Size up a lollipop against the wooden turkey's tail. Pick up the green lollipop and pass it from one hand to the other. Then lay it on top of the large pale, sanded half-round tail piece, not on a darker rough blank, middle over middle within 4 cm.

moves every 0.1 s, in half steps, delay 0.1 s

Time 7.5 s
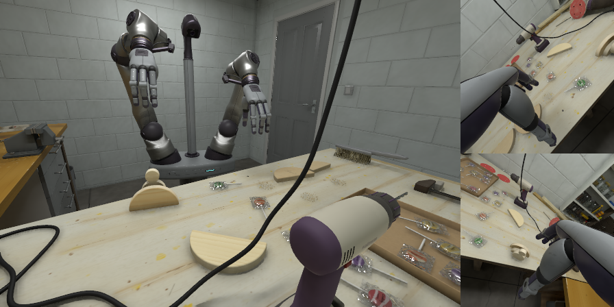C519 R441514408500600499528499404106t516488636i528615637m505616638r482616634 L519537433500600500472500596105t517512636i528385637m506384638r482384634

hold
Rm500498500
Rm500480500r501490502
Rm500458495r504459498
Rm500437476r506431479
Rm500442461r505432459
Rr503460465
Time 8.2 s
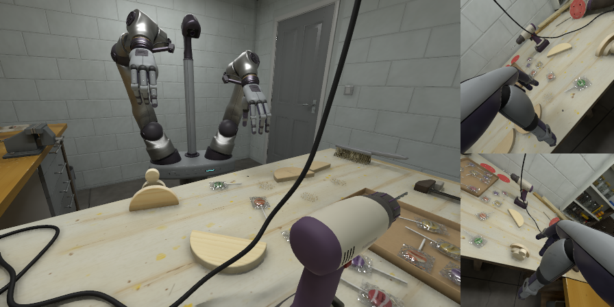C519 R441514408500600499528499404083t516488636i528615637m505559625r487559625 L519537433500600500472500596105t517512636i528385637m505384638r482384634

Rr501484475
Rr500495488
Rr500497492
Lm500501500
Lm500519500r501510502
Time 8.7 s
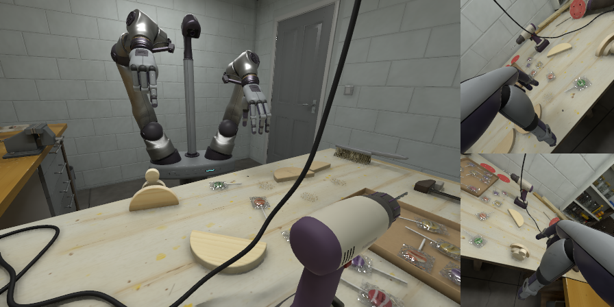C519 R441514408500600499528499404072t517488636i528615637m506537599r489531590 L519537433500600500472500596105t517512636i528385637m506384638r482384634

Lm500542495r504541499
Lm500564476r506569479
Li500501500m500558461r505568459
Lr503540464
hold
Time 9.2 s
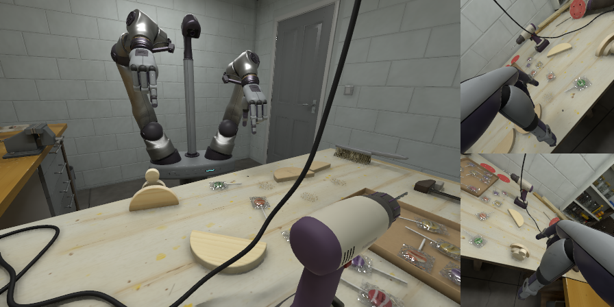C519 R441514408500600499528499404072t517488636i528615637m506537599r489530588 L519537433500600500472500596074t516512636i528386637m506457609r489460607

Lm500503495r500505490
Li500501500r500503491
L498510492500494500500t500494501i499509501
L494524478500486500500t500489501i499514501
L491542463500482500500t500488501i499514501
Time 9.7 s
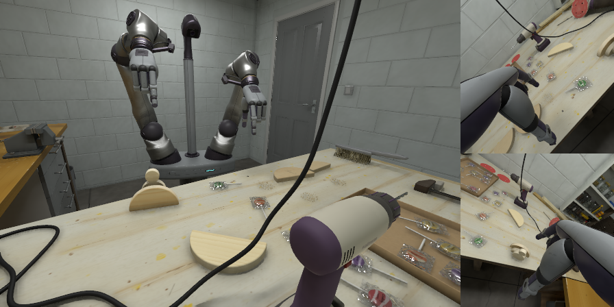C519 R441514408500600499528499404072t517488636i528615637m505537599r489530588 L519538432500600500469500595065t517509637i528392638m505463599r489469589

L487560449500478500500t500488500i499512498
L483570443500478500500t500490499i499511490
L483574440500478500500t500490493i499511482
L484574441498480499500t500489484i499512479
L483576443498480499500t500488481i499511485
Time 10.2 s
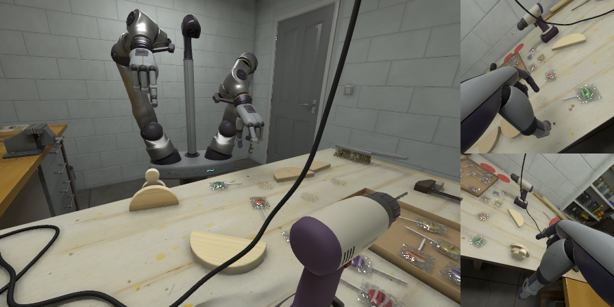C519 R441514408500600499528499404072t517488636i528615637m506537599r489530588 L515555418500600501451499587035t517489633i526413625m506463599r489469588

L486574451500484500500t500489485i499510493
L489568458500488500500t500490491i499509498
L492560468t500490495i500505500
L493552480497498501500t500490498i500505500
L496534491t500496499i500504500
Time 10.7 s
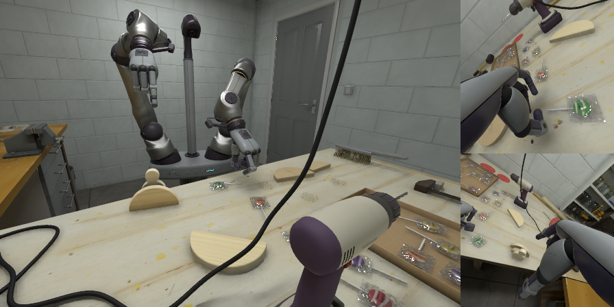C519 R441514408500600499528499404072t517488636i528615637m506537599r489530588 L512574406500600501442499581010t517472614i525427614m505463599r489469588

L499514497t500498500
hold
Lt500501500
Lt500499498i500504498m500501498r500501498
L496508503t500500499i500501499m500501500r500501500
L493524505t501496499i500504498m500501497r500501497
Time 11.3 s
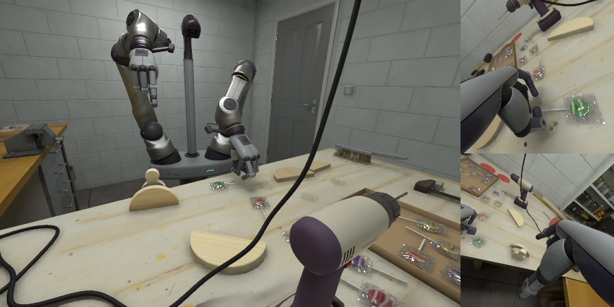C519 R441514408500600499528499404072t517488636i528615637m506537599r489530588 L511577406500600500442500581005t517469613i525431614m506463599r489469588

L492532507500502500500t500499501i500498501m500500501r500500501
L492532507
L494526506
L498522504
L499514502
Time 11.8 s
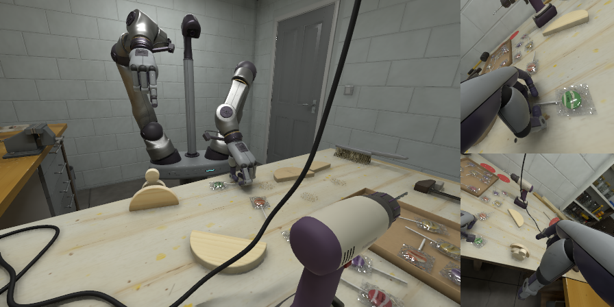C519 R441514408500600499528499404072t517488636i528615637m506537599r489530588 L509584407500600500442500582003t517467613i525431614m505464599r489470588

L500510500
hold
L500508500
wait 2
Rt500503501i500497501 Lt500497500i500502501
Rt500509501i499491501 Lt500495500i500504501
Rt500511501i499488501
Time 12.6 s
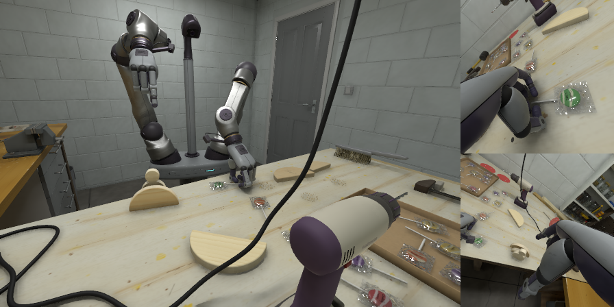C519 R441514408500600499528499404071t517488636i528614638m506537599r489530588 L510585407499600500442500582002t517467612i525432613m505464599r489470588

Rt500512500i499489500 Li499504501
Rt500511500i499490500 Li499504501
Rt500510497i499490495 Lt500498500
Rt500510490i499490489 Lt500497501i499504501
Rt500514480i499489481 Lt500496501
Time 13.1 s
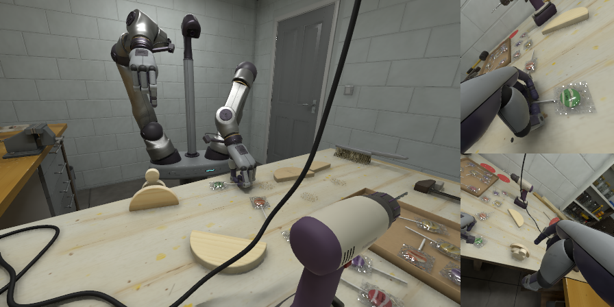C519 R441514408500600499528499404043t517506636i527596638m506537599r489530588 L509585407499600500442500582000t517462612i524439613m505464599r489470588

Rt500511482i499488480 Li500504502
Rt500510487i500489486 Lt501496500i500503501
Rt500509494i499490494 Lt501498500i500499501
Rt500511497i499491499 Lt501498498i500501498m500501498r500500498
Rt500511498i499489500 Lt501495496i500505496m500502495r500502495
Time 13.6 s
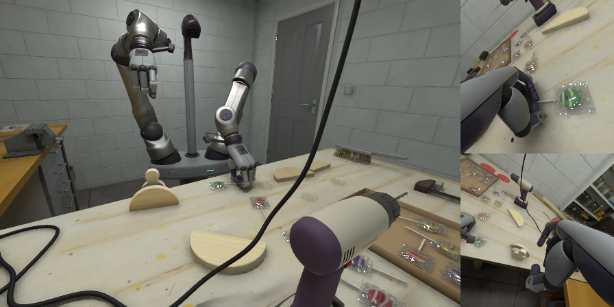C519 R441514408500600499528499404018t517523615i526579615m506537599r489530588 L509585407499600500442500582000t517458613i524444613m506464599r489470588

Rt500501499i500498499m500499499r500500499 Lt501492496i499507495m500502495
Rt500497500i500498500m500500499r500501500 Lt501493497m500502495r500501495
Rt500499500i500497500r500501500 Lt501495499i500504499m500502495r500501495
Rt500502500r500500501 Lt501498500i500502501m500502495r500501495
Rt500505500m500500501 Lt501499500i500501501m500501496r500500496
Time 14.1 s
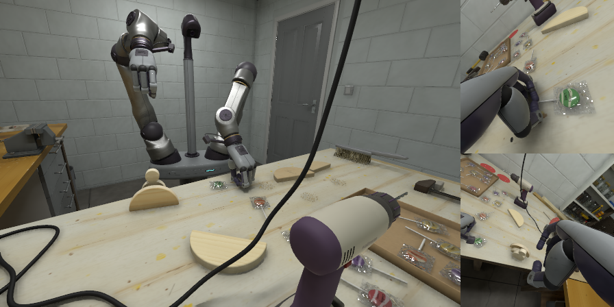C519 R441514408500600499528499404006t517530613i525569614m506536598r489531588 L509586407500600500442500582000t517457611i523445612m506467592r489471581

Rt500502499i500498499m500500501r500499500 Lm500500498r500499498
Rt500505498i499495497m500498497r500499496 Lm500499500r500499501
Rt500500499i500499500m500500499r500500499
Rt500502499i500497499m500499498r500500498 Lm500499502r500500502
R501500498501502498500t500500501i500503502m500501502r500501502 L499502502
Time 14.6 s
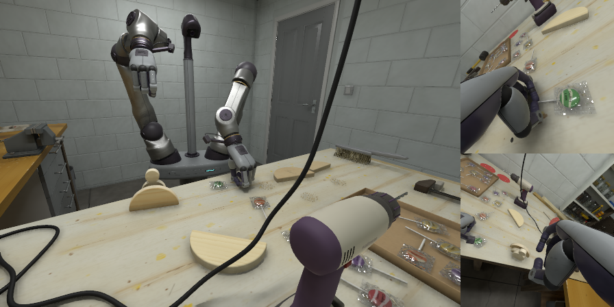C519 R441514408500600499528499404000t517536612i524564612m505535597r489530586 L509586407500600500442500582000t517457612i523445612m506467589r489471579

R500496496504504493500 L499490502498500499500
R501492494508508486500 L497474501496502500500
R501492489512514479500 L495454497490500501500r500500501
R502494488514518474500 L491442495490496506500
R503496486517520473500 L486430492490490515500
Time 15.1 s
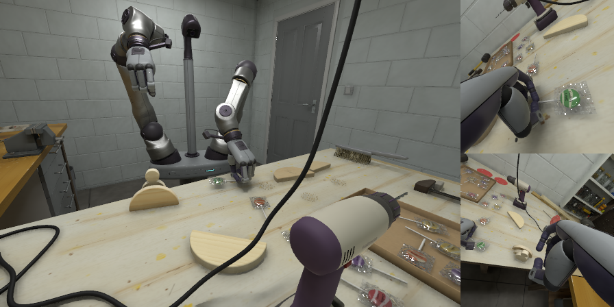C519 R442513407510599504522502402000t517536613i524566614m505536599r489531588 L509580407499600496443503582000t517457612i523445613m505466590r489471580

R506498485516518475500 L482428490491484525500t500497499i500502500
R508500481517518473500 L482434490491480529500
R506500481519516474500 L481442489493480530500
R509502480519516474500 L482448488494482531500
R512504479519518474500 L482448488493484533500
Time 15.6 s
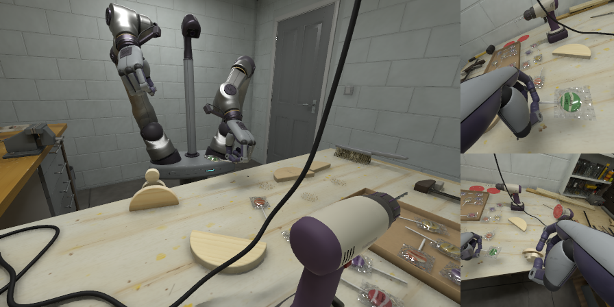C519 R444512403536592517507515401000t517536613i524566614m505536599r489531588 L504563404479597486431496572000t516457613i523445613m505466590r489471581

R512504477519516474500 L482452488495484534500
R513506475519516474500 L477452488495484534500
R515506476521516475500 L475454487495486534500
R517506477521514475500 L477456488495488534500
R520508477521514475500 L478460486495488534500
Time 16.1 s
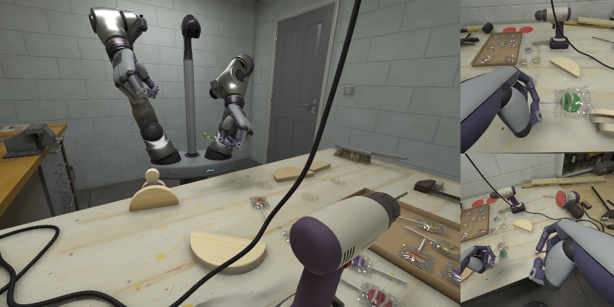C519 R449513397560576525498533405000t517536613i524566614m505536599r489531588 L497549401453585476426476562000t516457613i523445613m505466590r489471581

R521508478522514473500 L477460488495488534500
R522510476522512473500 L476462485496488537500
R523510478521512475500 L475464487496490537500
R528510479523512474500 L475468487498490538500
R527510480523510474500 L475470487499492536500
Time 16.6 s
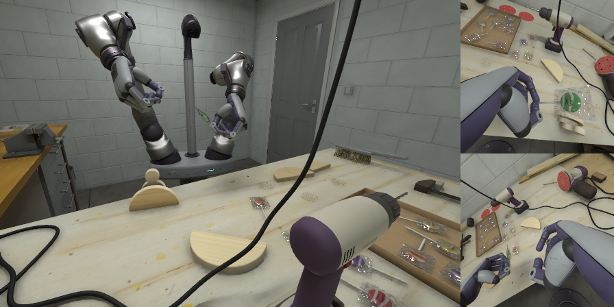C519 R456514391579554530497552414000t517536613i524566614m506536599r489531588 L489537396431564466431455556000t516457613i523445613m506466590r489471581

R528512481525508475500 L476474485499492536500
R529510484525508475500 L477474488499492536500
R532512488525508475500 L477478488500492537500
R535512490525506475500 L474480488501492535500
R547514494520500479500 L479486488501492532500
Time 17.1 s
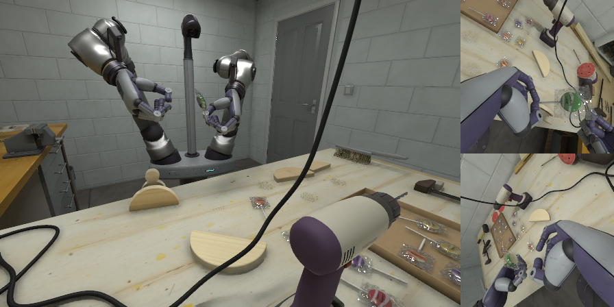C519 R464516387591526532505570429000t517536613i524566614m505536599r489531588 L482529392417537459445434551000t516457613i523445613m505466590r489471581

R554514498515498485500 L481490489501494528500
R550510505508496493500 L481492489501498519500
R542506507501494498500 L479494488500500512500
R522502505 L488496493499500506500
R508500502500498500500 L494500499
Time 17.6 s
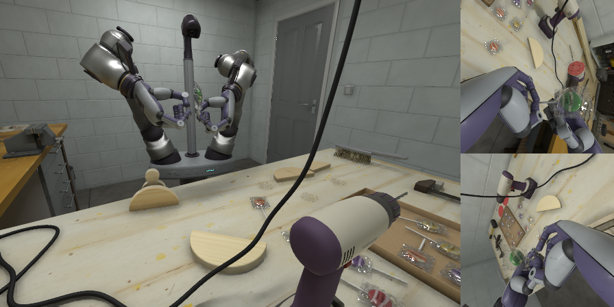C519 R477519387593512536514577438000t517536613i524566614m505536599r489531588 L476525389412519456459423549000t516457613i523445613m505466590r489471581

hold
hold
R506506506
R513512509
R516510509
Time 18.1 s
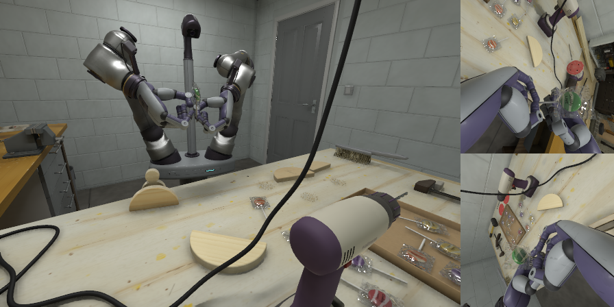C519 R478519387592512537515577438000t517536613i524566614m506536599r489531588 L475525389412518456460423549000t516457613i523445614m506466590r489471581

R511504504
hold
R502500501
hold
hold
Rt500503500i500497500
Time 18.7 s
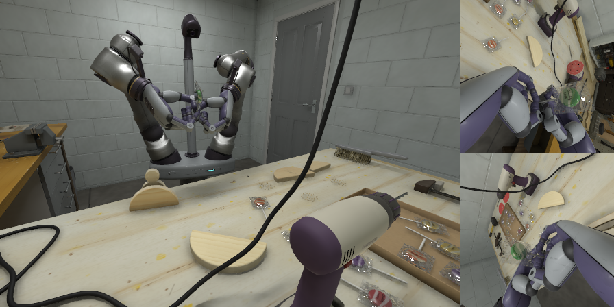C519 R481520389592512537515577438000t517536613i524566614m505536599r489531588 L475525389412518456460423549000t516457613i523445614m506466590r489471581

Rt500505500i500495500
Ri500495500
Ri500495500
Ri500495500
Rt500501500i500495500
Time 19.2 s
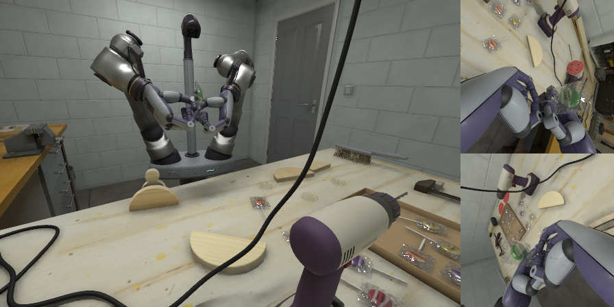C519 R481520389592512537515577438000t517541613i524561614m506536599r489531588 L475525389412518456460423549000t516457613i523445614m506466590r489471581

Rt500502500i500496500
Rt500503500i500499500
Rt500500499i500498498
Rt501502498i500497497m500499497r500499497
Ri500496497m500498495r500498495
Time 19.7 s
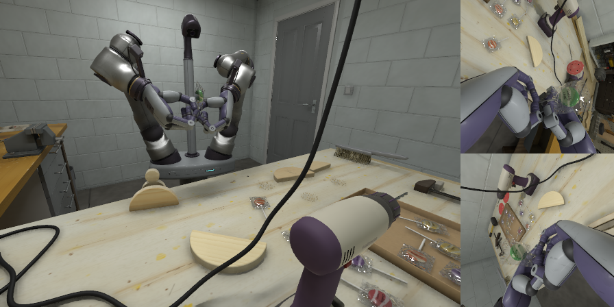C519 R481520389592512537515577438000t517542613i524557615m506536599r489531588 L475525389412518456460423549000t516457613i523445614m505466590r489471581

Ri500497499m500498495
Rt500503499m500499496r500499496
Rm500499497
Rr500500498
hold
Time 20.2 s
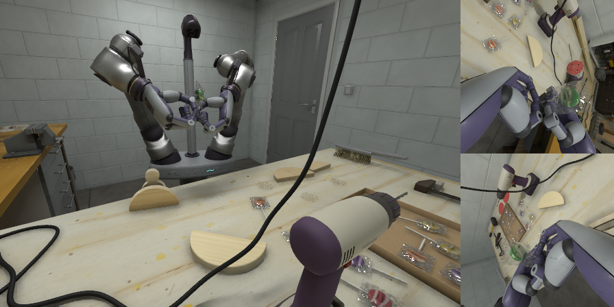C519 R481520389592512537515577438000t517542613i523555614m506534592r489529582 L475525389412518456460423549000t516457613i523445614m506466590r489471581

Lt500499500i500501500
Lt500501500i500499500
Lt500502500i500498500
Lt500502500i500497500
Lt500503501i500497500
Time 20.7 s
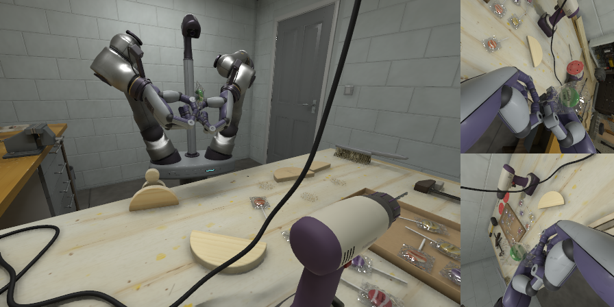C519 R481520389592512537515577438000t517542613i523555614m505534591r489529581 L475525389412518456460423549000t516459613i524444614m505466590r489471581

Lt501506501i501493500m500500501r500500501
Lt501507500i501491500m500499505r500499504
Lt501503500m500498506r500499506
Lt500500499m500498506r500499505
R498500499 L503500499t500499499r500499504
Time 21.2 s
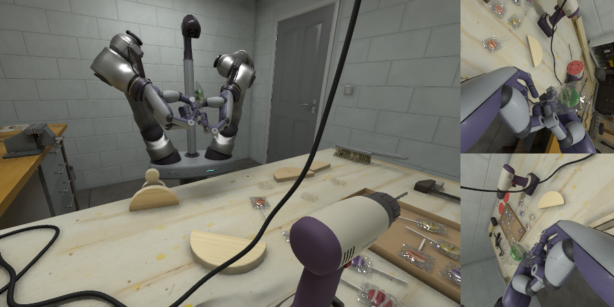C519 R481520389592512537515577438000t517542613i523555614m505534591r489529581 L475525389412518456460423549000t517465614i524434614m506465595r489470585

R495500497500502500500 L513496505m500499502
R488500493500504500500 L527492513
R482500483500504500500 L542486523
R479504472497506501500 L554480527m500500501
R482506465491508509500 L557474529
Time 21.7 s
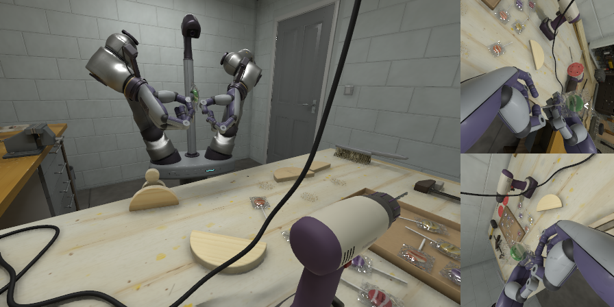C519 R478520386593512534513577437000t517542613i523555614m505534591r489529581 L482523392412518456460423549000t517464613i524434614m505464598r489470588

R487506461484508516500 L555470528
R495508463479506522500 L550468525
R499508465477506526500t501504498 L540470519
R501508469476506528500 L531474515
R504508468477504529500 L522482510
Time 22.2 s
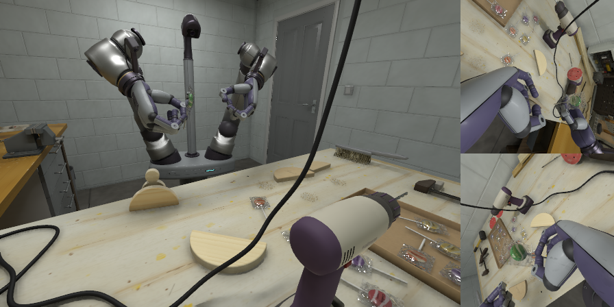C519 R476523376591534525496566425000t517542613i523555614m506534591r489529581 L495515399412518456460423549000t517464613i524434614m505464599r489470588

R506508469477504529500 L511490506
R509512466476504528500
R509512466476504528500
R510514465476504528500
R511514463476504528500
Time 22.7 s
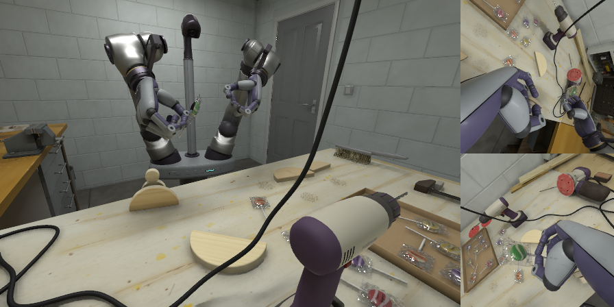C519 R477527366579560512479545413000t517542613i523555614m505534591r489529581 L497513400412518456460423549000t517464613i524434614m505464599r489470588

R511516463476504528500
R513518464476502528500
R516518463476502528500
R517520461476500528500
R517520461476500528500
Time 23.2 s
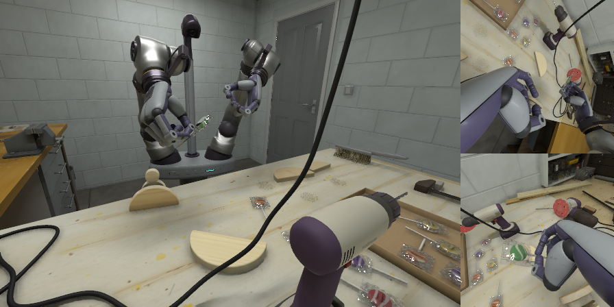C519 R479532356560580495470517406000t517542613i523555614m505534591r489529581 L497513400412518456460423549000t517464613i524434614m506464599r489470588

R514524462476500528500
R517524461476498528500
R517524461476498528500
R518526462476496528500
R517526464477496526500
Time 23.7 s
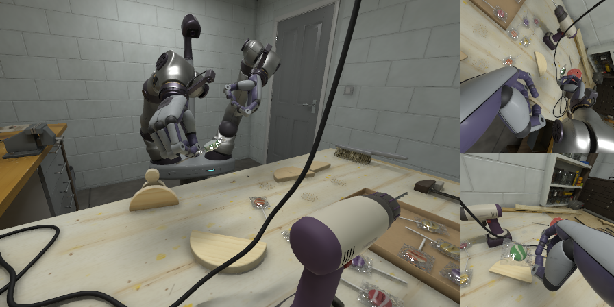C519 R482538346540589479470491405000t517542613i523555614m506534591r489529581 L497513400412518456460423549000t517464613i524434614m506464599r489470588

R517528464476496528500
R516528466476494528500
R516530466477492526500
R516532466478492527500
R516532467478490527500
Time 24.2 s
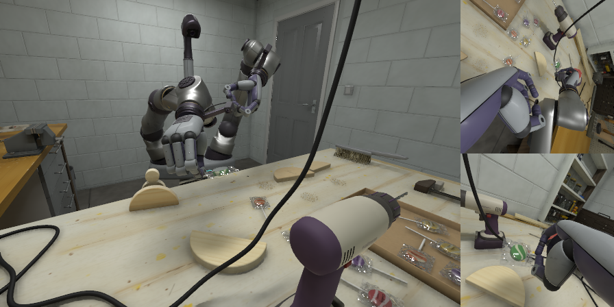C519 R486546336519590461482465408000t517542613i523555614m505534591r489529581 L497513400412518456460423549000t517464613i525434614m506464599r489470588

R515534469478490527500
R514534471478488527500
R516536475480486528500
R512540474480486528500
R512544477482488524500
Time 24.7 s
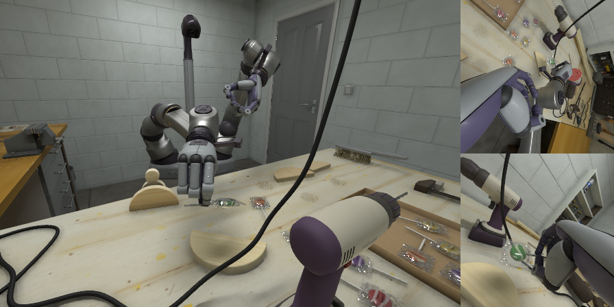C519 R490556327499583444506444417000t517542613i523555614m506534591r489529581 L497513400412518456460423549000t517464613i524434614m506464599r489470588

R510550478487490520500
R509548484493494512500
R505540491
R502522496
hold
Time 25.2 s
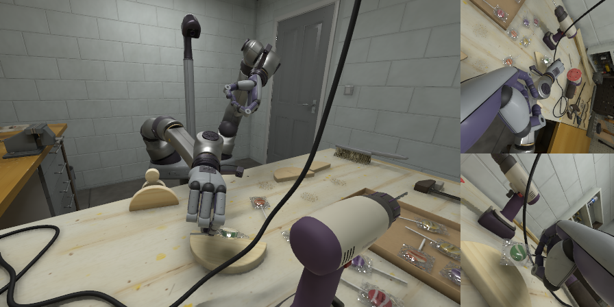C519 R491567323492578438518440422000t517542613i523555614m506534591r489529581 L497513400412518456460423549000t517464613i524434614m505464599r489470588

R500500500
hold
R500504500
R500516500
R500528500
R500532500
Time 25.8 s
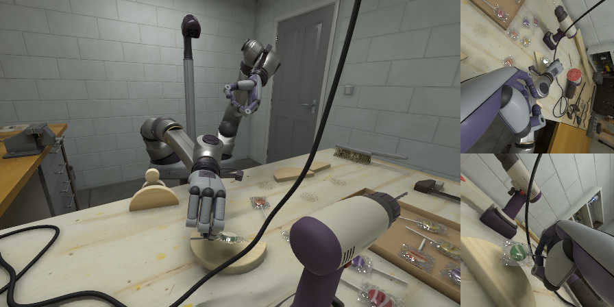C519 R491570323492578438518440422000t517542613i523555614m506534591r489529581 L497513400412518456460423549000t517464613i525434614m506464599r489470588

R500528500
R500520500
R500514500
R500510500t501504497i500498500m500500499r500500499
R500506500t501505496i500497499m500500498r500500498
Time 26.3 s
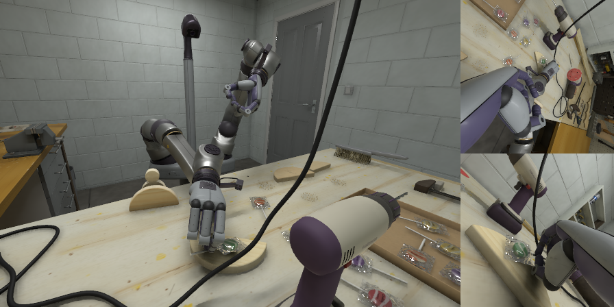C519 R492576323492578438518439422000t517543613i523555614m506534591r489529581 L497513400412518456460423549000t517464613i524434614m505464599r489470588

R500506500
Rt501506496i500496498m500499497r500499497
hold
Ri500495497m500499497r500499497
R501504498t501505497i500496498r500500498
R499498497t500502499i500499500m500501500r500501500
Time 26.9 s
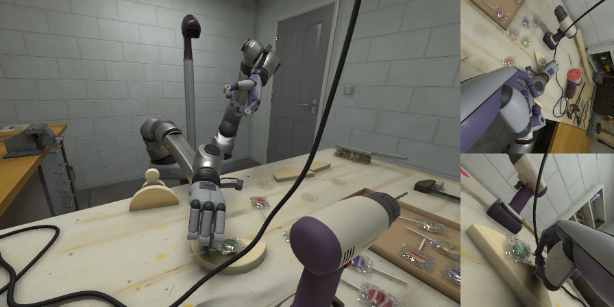C519 R492576323493578438518440422000t517543613i523555614m505533587r489528577 L497513400412518456460423549000t517464613i524434614m506464599r489470588

R500492500t500499500i500501500m500501502r500500502
R500490500t500499500i500502500r500500502
Rt500498501i500502500m500500501
Rt500497500i500503500
Rt500494499i501507500m500500502r500500502
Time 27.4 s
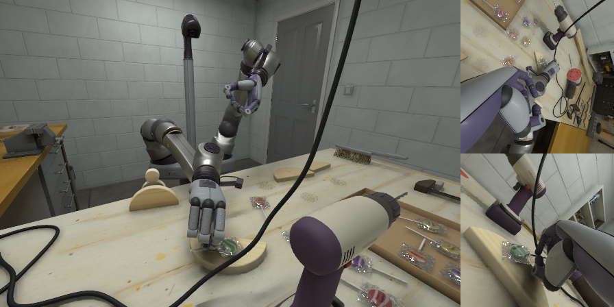C519 R491575323493578438518440422000t517541614i524557615m505534588r489529578 L497513400412518456460423549000t517464613i524434614m505464599r489470588

Rt501494500i501508500m500501506r500501506
Rt500498500m500502507r500502507
Rm500502507r500502506
Rm500502504r500501504
R500498500t500497500i500503500m500501503 Lt500503500i500497500
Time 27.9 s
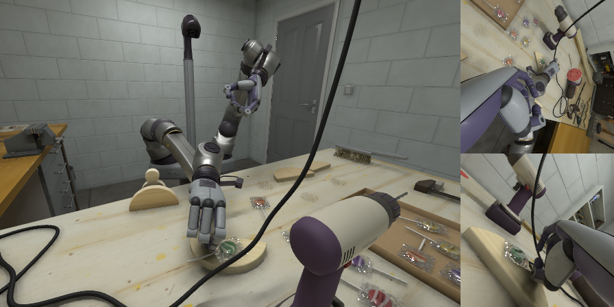C519 R492574323493578438518440422000t517537613i524566615m506535596r489530586 L497513400412518456460423549000t517464613i524434614m505464599r489470588

R500492500t501491501i501508500r500500502 Lt500508501i501491500
R500482500t501486503i501513500 Lt500511503i501486500
R500466504t501486504i501512500 Lt500510503
R497450510t500492502
R496432520t499498500
